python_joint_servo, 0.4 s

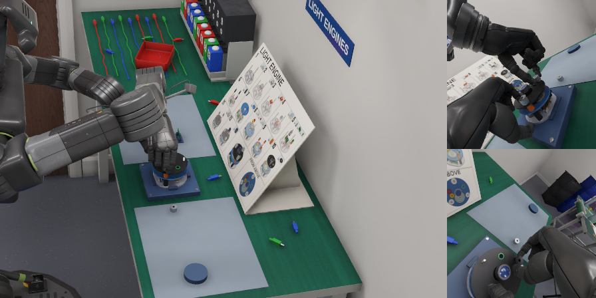R joints 124 5 -113 93 104 -105 163, 464 -58 85, 0 0 -100, 11 -99 0, 6, tips 15 32 125, 15 62 126, 6 43 74, -10 41 66, -22 39 59. L joints 52 45 -53 131 34 -46 30, 463 25 61, 36 -40 -84, -56 63 -54, 29, tips 15 -16 124, 15 -77 125, 6 -44 74, -10 -40 66, -21 -39 60. Torso joints 179. Base. Camera 163 -1469 1246, 24 76 -60, 97 -25 8
right.servo_j([2.169, 0.093, -1.971, 1.624, 1.814, -1.836, 2.841])
right.gripper.move(0.006)
right.move_thumb(0.015, 0.032, 0.125)
right.move_index(0.015, 0.062, 0.126)
right.move_middle(0.006, 0.043, 0.074)
right.move_ring(-0.010, 0.041, 0.066)
right.move_little(-0.022, 0.039, 0.059)
left.servo_j([0.916, 0.783, -0.926, 2.284, 0.602, -0.802, 0.529])
left.gripper.move(0.029)
left.move_thumb(0.015, -0.016, 0.124)
left.move_index(0.015, -0.077, 0.125)
left.move_middle(0.006, -0.044, 0.074)
left.move_ring(-0.010, -0.040, 0.066)
left.move_little(-0.021, -0.039, 0.060)
torso.move(0.179)
base.move(0.000, 0.000, 0.000)

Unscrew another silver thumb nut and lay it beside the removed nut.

right.servo_j([2.215, 0.158, -1.972, 1.815, 1.621, -1.718, 2.587])
right.gripper.move(0.000)
right.move_thumb(0.016, 0.042, 0.122)
right.move_index(0.017, 0.048, 0.122)
right.move_middle(0.006, 0.043, 0.071)
right.move_ring(-0.010, 0.041, 0.063)
right.move_little(-0.021, 0.039, 0.056)
left.servo_j([0.919, 0.782, -0.930, 2.282, 0.606, -0.810, 0.529])
left.gripper.move(0.026)
left.move_thumb(0.015, -0.017, 0.124)
left.move_index(0.015, -0.073, 0.125)
left.move_middle(0.006, -0.044, 0.075)
left.move_little(-0.021, -0.040, 0.059)
